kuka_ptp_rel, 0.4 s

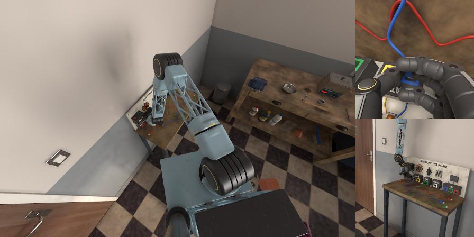R joints -13 74 13 106 12 -36 -134, 698 288 61, 53 22 -82, -64 74 -21, 11, tips 0 -30 180, 30 -18 147, 0 4 171, -30 -18 150. Torso joints 853. Base. Head -13 58. Camera 7 188 1139, 51 -11 -85, -22 -98 0

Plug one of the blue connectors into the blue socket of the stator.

PTP_REL {A1 -0.20, A2 -0.09, A3 -0.09, A4 -0.22, A5 0.15, A6 0.29, A7 0.05}
GRIP(0.0)
